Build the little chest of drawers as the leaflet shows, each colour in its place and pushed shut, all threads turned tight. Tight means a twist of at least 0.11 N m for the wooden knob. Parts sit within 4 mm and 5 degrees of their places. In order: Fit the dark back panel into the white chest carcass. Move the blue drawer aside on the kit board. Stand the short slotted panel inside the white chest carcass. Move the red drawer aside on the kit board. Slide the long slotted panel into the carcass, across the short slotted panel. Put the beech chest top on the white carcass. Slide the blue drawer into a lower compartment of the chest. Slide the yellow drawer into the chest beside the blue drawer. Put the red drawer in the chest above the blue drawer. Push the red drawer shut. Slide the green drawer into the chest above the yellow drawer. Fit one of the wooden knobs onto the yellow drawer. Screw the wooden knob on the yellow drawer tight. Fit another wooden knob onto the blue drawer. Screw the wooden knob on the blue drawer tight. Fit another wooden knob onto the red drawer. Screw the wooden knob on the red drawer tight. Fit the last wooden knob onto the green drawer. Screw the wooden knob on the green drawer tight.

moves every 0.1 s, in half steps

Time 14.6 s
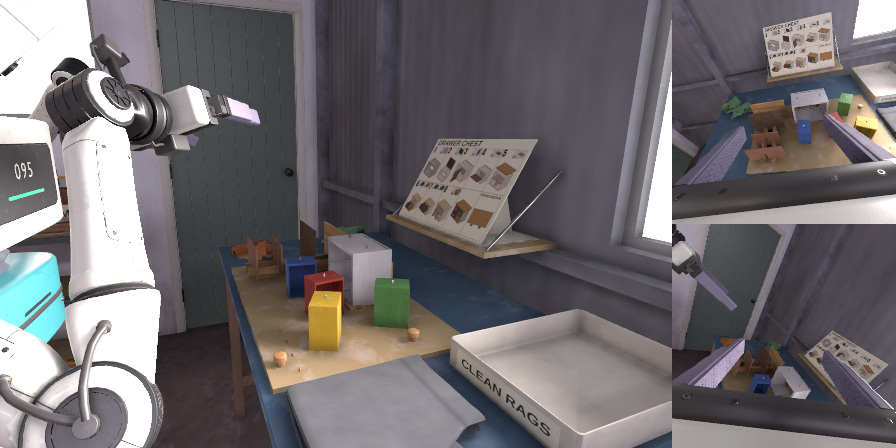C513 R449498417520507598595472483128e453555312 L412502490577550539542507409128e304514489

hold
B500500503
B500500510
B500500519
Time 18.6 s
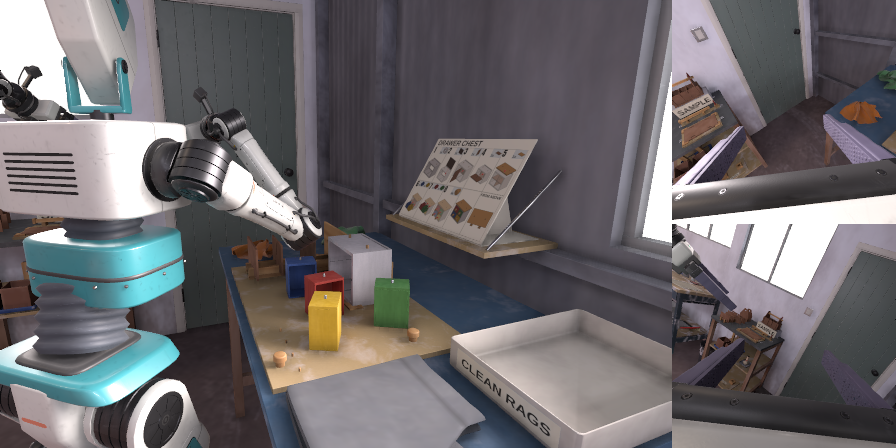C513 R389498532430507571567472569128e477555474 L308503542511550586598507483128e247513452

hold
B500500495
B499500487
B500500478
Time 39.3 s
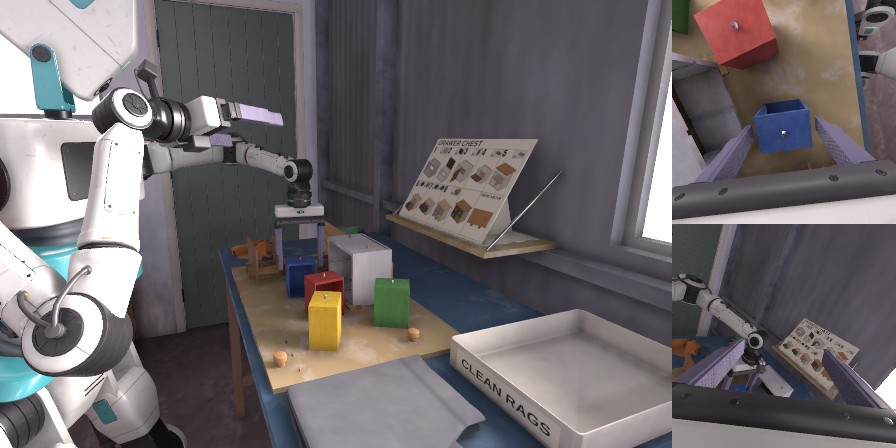C513 R458498446550507586584472453128e427555346 L474590504500600500403500477089e417510552

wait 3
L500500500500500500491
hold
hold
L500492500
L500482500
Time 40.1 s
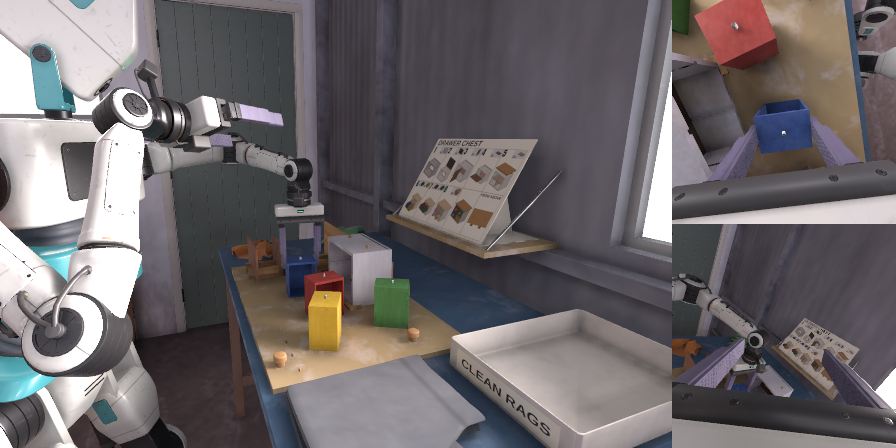C513 R458498446550507586584472453128e427555346 L474589504500600500403500477079e417510552

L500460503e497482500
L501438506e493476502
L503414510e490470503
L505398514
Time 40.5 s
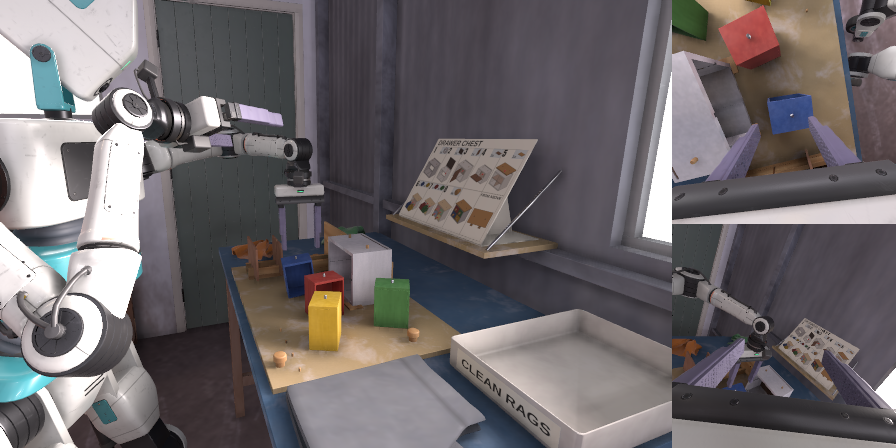C513 R458498446550507586584472453128e427555346 L474576505500600500403500477080e415505552

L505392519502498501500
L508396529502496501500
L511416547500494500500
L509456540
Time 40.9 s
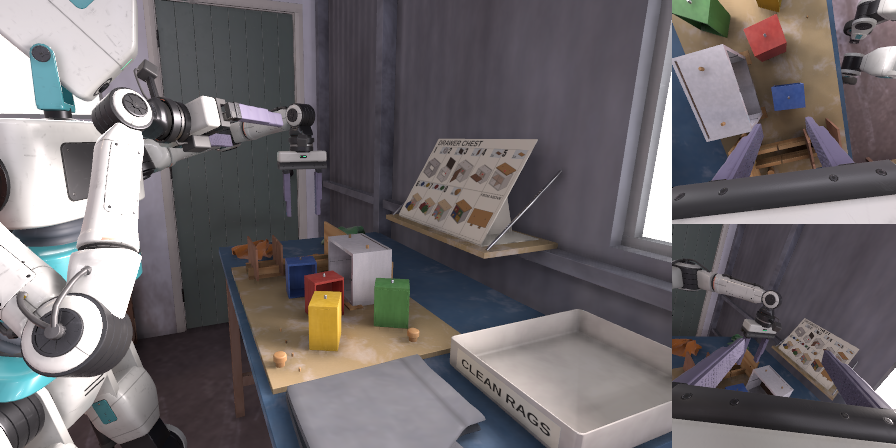C513 R458498446550507586584472453128e427555346 L476554512500600500403500474070e413500553

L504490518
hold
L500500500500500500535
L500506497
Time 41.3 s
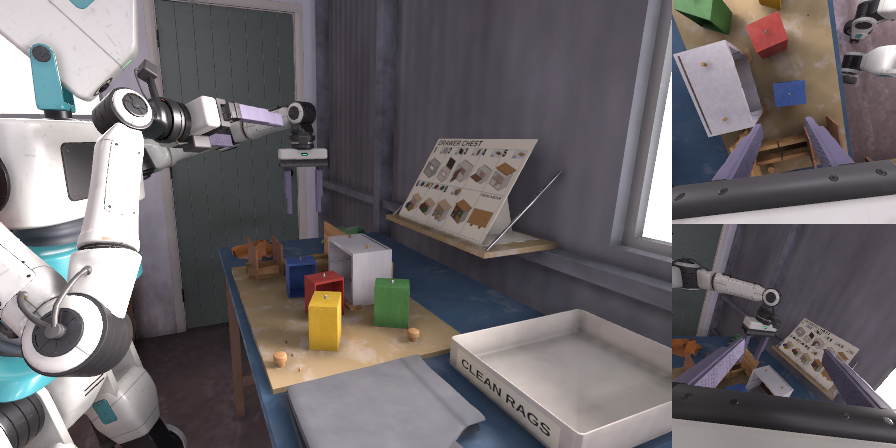C513 R458498446550507586584472453128e427555346 L477553515500600499404500473070e413499553

L498516493
L497534485500502500500
L496554476
L493572469502502501500
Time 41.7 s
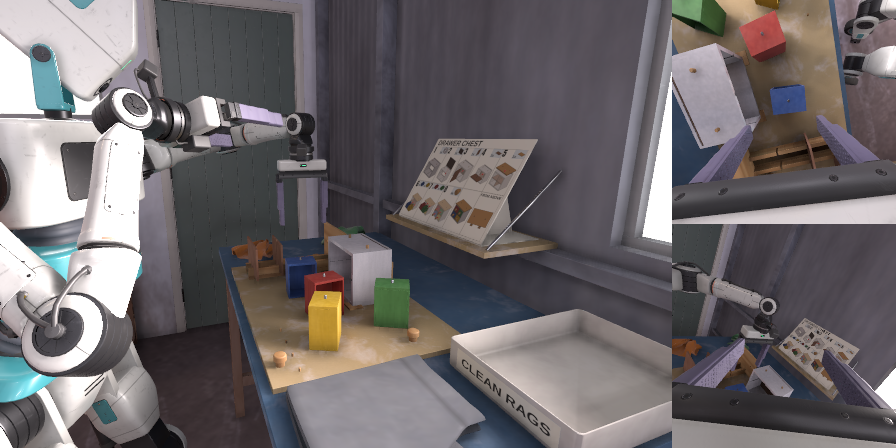C513 R458498446550507586584472453128e427555346 L476562510500600500403500474105e414502553

L492584465502502501500
L492580468500504500500
L494568478e507516498
L497548488e504508498
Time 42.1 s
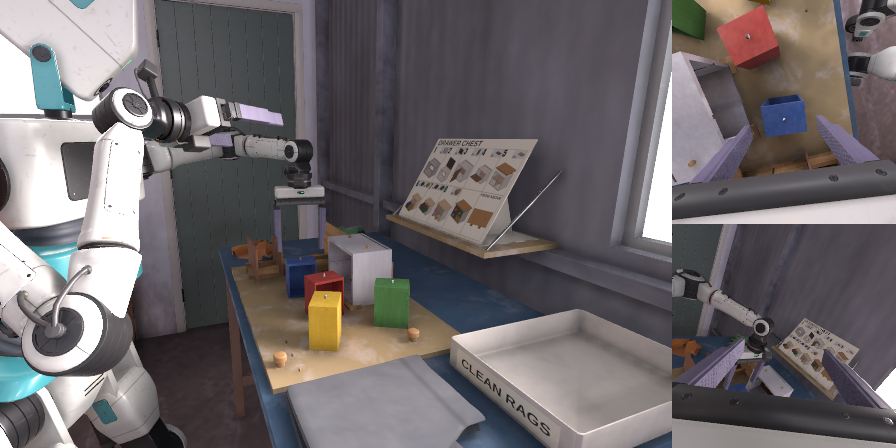C513 R458498446550507586584472453128e427555346 L474577505500600500403500476105e416506552

L499528494
L500512497
hold
hold
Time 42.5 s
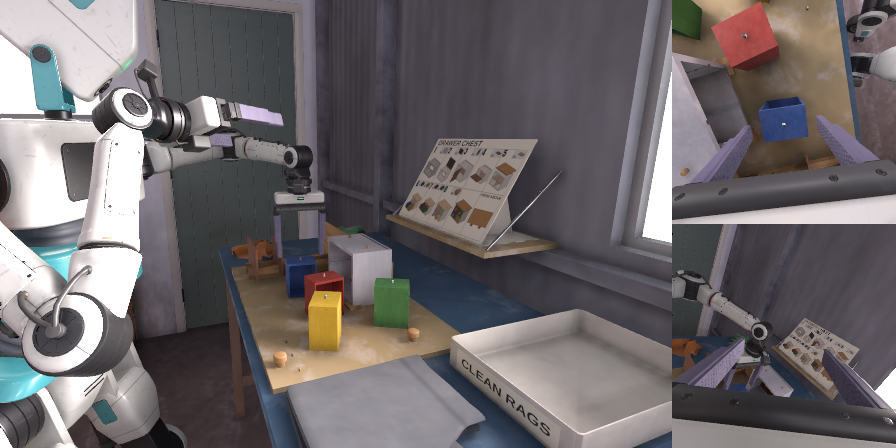C513 R458498446550507586584472453128e427555346 L474581504500600500403500476105e417507552

L500508500
L500518500
L500530500
L500538500
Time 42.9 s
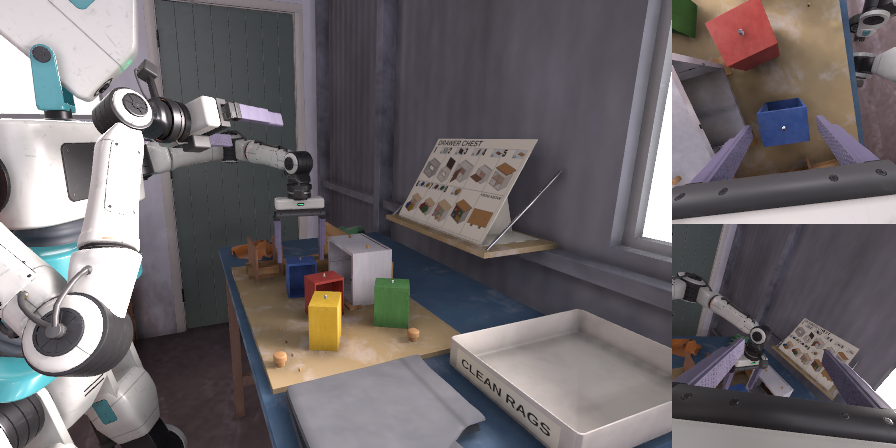C513 R458498446550507586584472453128e427555346 L474586504500600500403500476105e417509552

L500532500
L499518502500500500466
L500508500
L500504500
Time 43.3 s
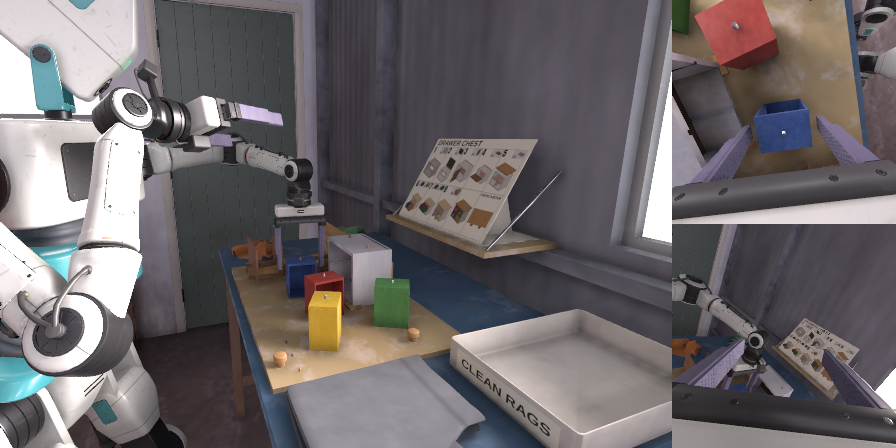C513 R458498446550507586584472453128e427555346 L474590504500600500403500476105e417510552

L500502500
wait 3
L500500500500500500491
hold
hold
L500494500
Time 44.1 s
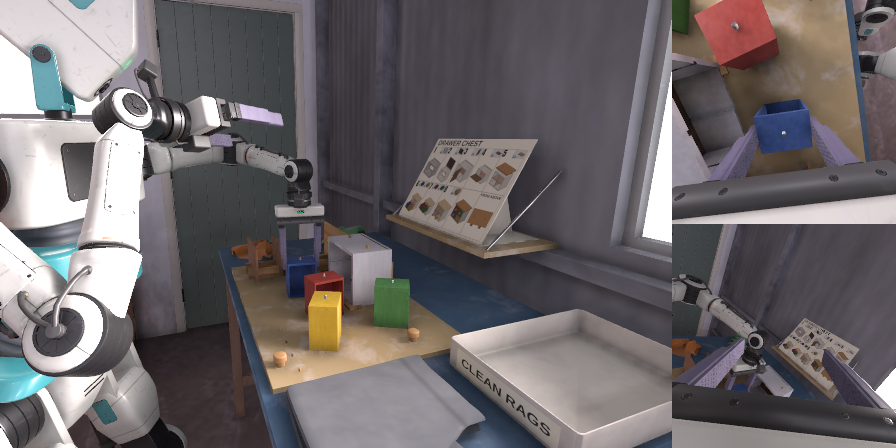C513 R458498446550507586584472453128e427555346 L474590504500600500403500476079e417510552

L500482500
L500460503
L501438506
L503414510e489468504
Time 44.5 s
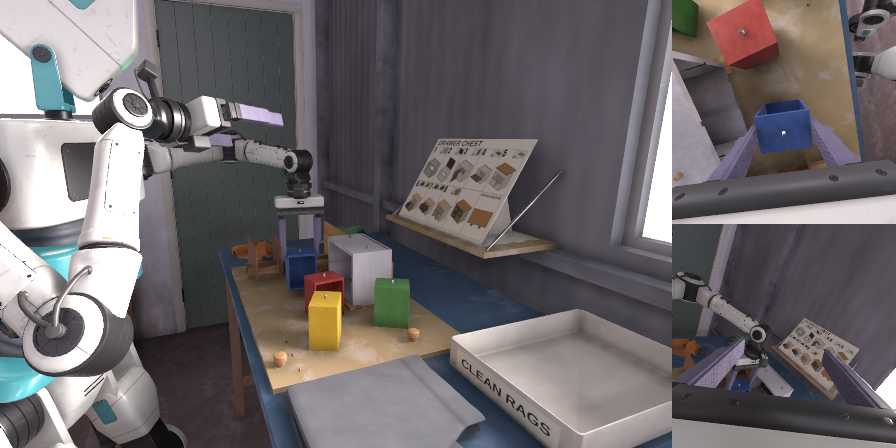C513 R458498446550507586584472453128e427555346 L474584505500600500403500476079e416508552

L505398514500498500500
L505390519
L508394529500496500500
L512416550500494500500
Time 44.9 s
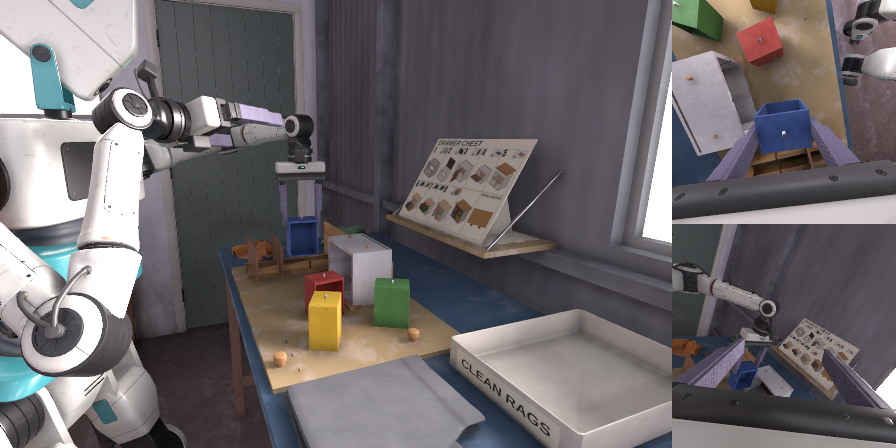C513 R458498446550507586584472453128e427555346 L476558509500600499403500474079e414501552

L517442569502494501500
L522470591502492501500
L527496602501490498500e484500510
L522528591501490498500
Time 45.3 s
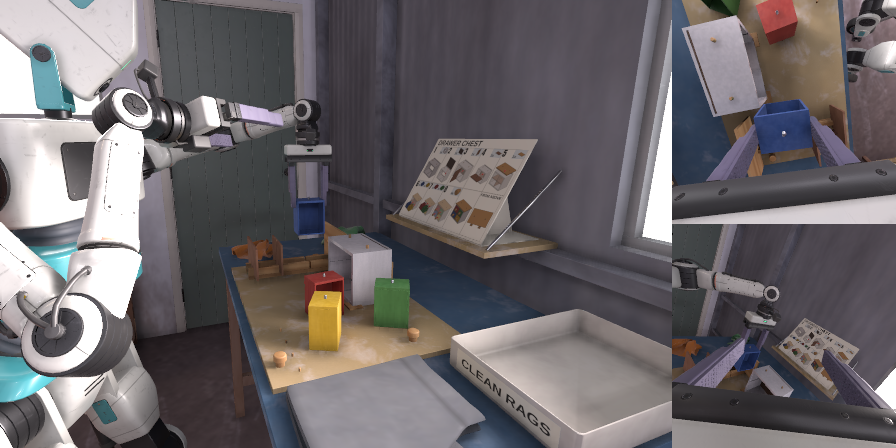C513 R458498446550507586584472453128e427555346 L480551528500600499405499469079e411500554

L517552569503492500500
L509584540
L506604518501498498500
L502610504
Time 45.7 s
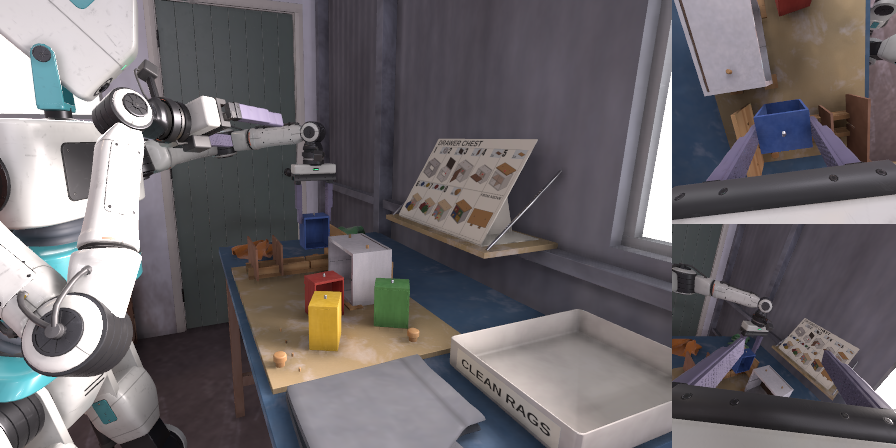C513 R458498446550507586584472453128e427555346 L482568538500600500406500465079e410506556

L499604502e496524505
L498582499
L500558500
L500536500
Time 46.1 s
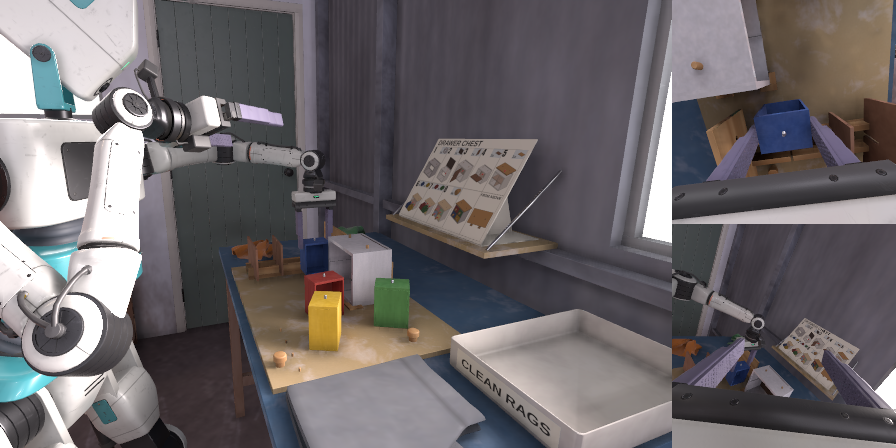C513 R458498446550507586584472453128e427555346 L482587539500600500406500465079e410511557

L500518500
hold
hold
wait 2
L501502498
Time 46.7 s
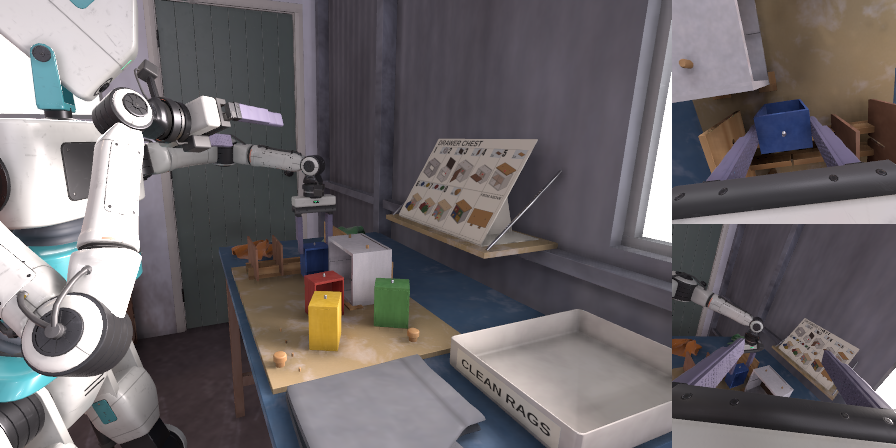C513 R458498446550507586584472453128e427555346 L482589539500600500406500465079e410511557

L501504498
L500504500
L500504500499500502526
hold
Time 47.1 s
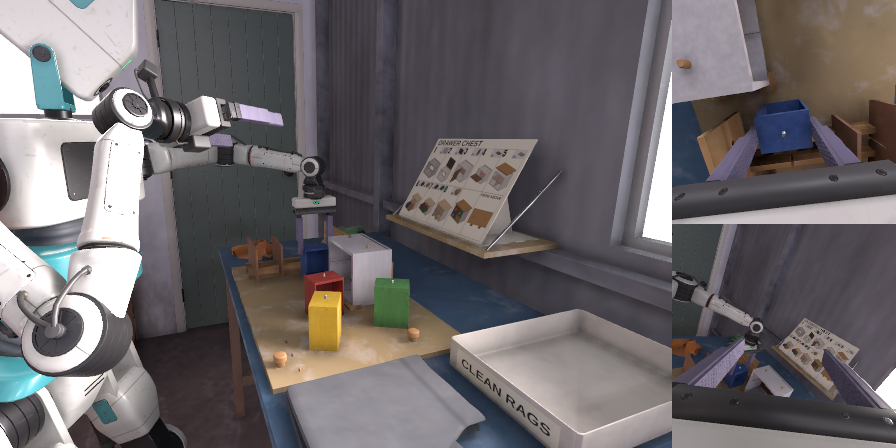C513 R458498446550507586584472453128e427555346 L482590538500600500406500465079e410512556

hold
hold
hold
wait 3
L500494500
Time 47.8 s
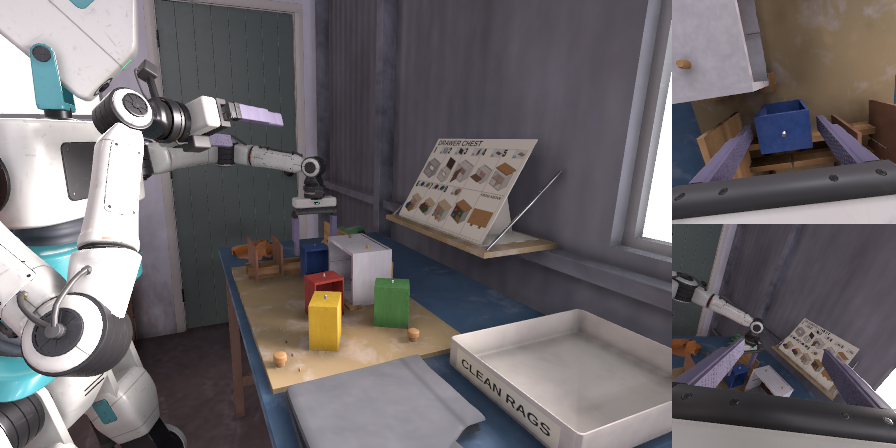C513 R458498446550507586584472453128e427555346 L482590538500600499406499465105e410512556

L500484500
L500468500
L499458502500502500500
L497456500498512499500
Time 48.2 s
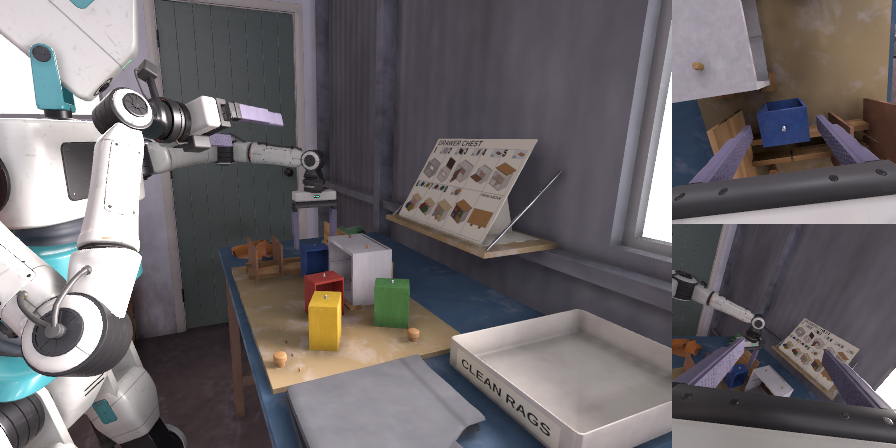C513 R458498446550507586584472453128e427555346 L482584538500600500406500465105e410510557

L497460500497524498460
L494474501496538499460
L490486500494550498460
L487496500491556495500
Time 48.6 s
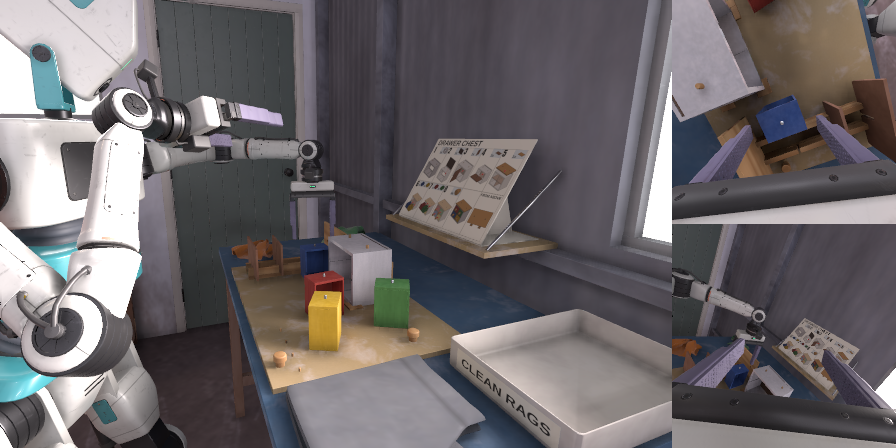C513 R458498446550507586584472453128e427555346 L481578538501600496400501493105e407510558

L487498500491558495500e480498510
L490498500492560494460
L490498500492560494475
L487500500491560493500
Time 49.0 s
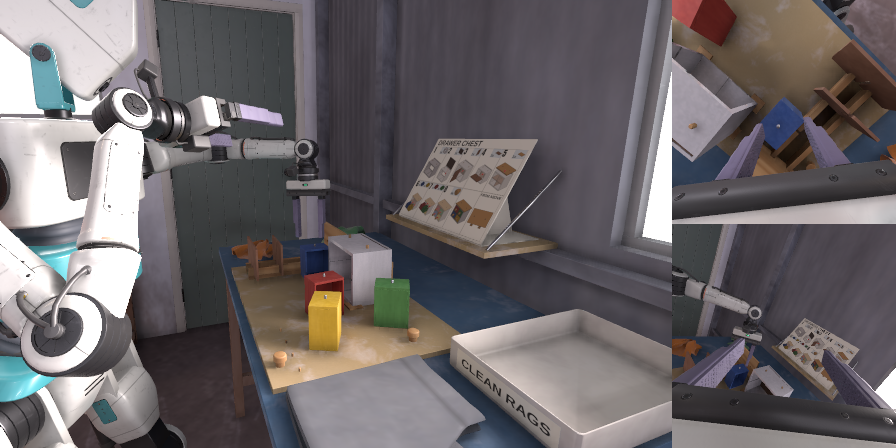C513 R458498446550507586584472453128e427555346 L479577538502599490405505532065e403510560

L487500500492560491500
L487498500493560489500
L488498499491560488500
L488498499493560487500
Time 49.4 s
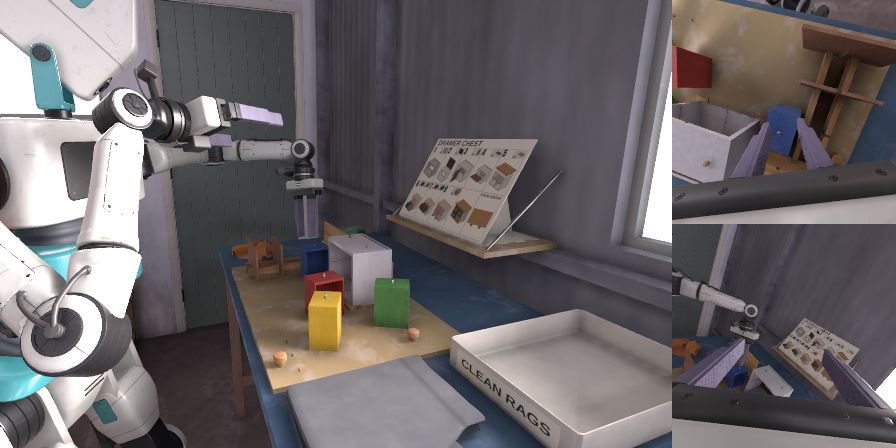C513 R458498446550507586584472453128e427555346 L476577538503598481434516574042e399512562

L488500499493560487500
L487500500494558485500
L489498501492558484500
L487498500492560484500
